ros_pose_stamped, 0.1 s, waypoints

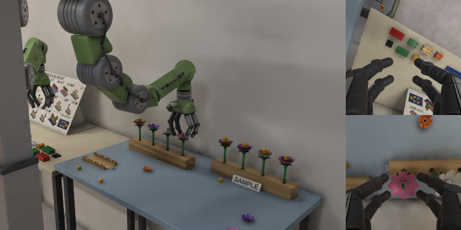R 564 -182 919, 0 0 -100, 7 100 0, 48, tips 18 -33 147, 18 32 146, -18 32 146, -18 -32 146. L 333 441 976, 0 0 -100, -38 93 0, 36, tips 18 26 147, 18 -26 147, -18 -25 147, -18 26 147. Base. Camera -650 -1084 1453, 75 59 -29, 62 -78 1
right_pose: {position: {x: 0.5639, y: -0.1823, z: 0.9193}, orientation: {x: 0.036, y: 0.999, z: -0.002, w: 0.001}}
right_gripper: {position: 0.0484}
right_thumb: {thumb_x: 0.0184, thumb_y: -0.0327, thumb_z: 0.1466}
right_index: {index_x: 0.0184, index_y: 0.0318, index_z: 0.1463}
right_middle: {middle_x: -0.0184, middle_y: 0.0320, middle_z: 0.1465}
right_ring: {ring_x: -0.0184, ring_y: -0.0324, ring_z: 0.1464}
left_pose: {position: {x: 0.3330, y: 0.4408, z: 0.9758}, orientation: {x: -0.193, y: 0.981, z: 0.000, w: 0.000}}
left_gripper: {position: 0.0364}
left_thumb: {thumb_x: 0.0184, thumb_y: 0.0262, thumb_z: 0.1466}
left_index: {index_x: 0.0184, index_y: -0.0262, index_z: 0.1468}
left_middle: {middle_x: -0.0184, middle_y: -0.0255, middle_z: 0.1468}
left_ring: {ring_x: -0.0184, ring_y: 0.0258, ring_z: 0.1468}
base: {forward: 0.0000, left: 0.0000, turn_left: 0.000}

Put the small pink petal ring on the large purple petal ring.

right_pose: {position: {x: 0.5640, y: -0.1824, z: 0.9199}, orientation: {x: 0.036, y: 0.999, z: -0.002, w: 0.001}}
right_gripper: {position: 0.0565}
right_thumb: {thumb_x: 0.0184, thumb_y: -0.0363, thumb_z: 0.1466}
right_index: {index_x: 0.0184, index_y: 0.0359, index_z: 0.1463}
right_middle: {middle_x: -0.0184, middle_y: 0.0366, middle_z: 0.1465}
right_ring: {ring_x: -0.0184, ring_y: -0.0360, ring_z: 0.1464}
left_pose: {position: {x: 0.3330, y: 0.4402, z: 0.9761}, orientation: {x: -0.189, y: 0.982, z: 0.001, w: 0.000}}
left_thumb: {thumb_x: 0.0184, thumb_y: 0.0261, thumb_z: 0.1471}
left_index: {index_x: 0.0184, index_y: -0.0260, index_z: 0.1469}
left_middle: {middle_x: -0.0184, middle_y: -0.0258, middle_z: 0.1469}
left_ring: {ring_x: -0.0184, ring_y: 0.0259, ring_z: 0.1469}
base: {forward: 0.0004, left: -0.0004, turn_left: 0.000}
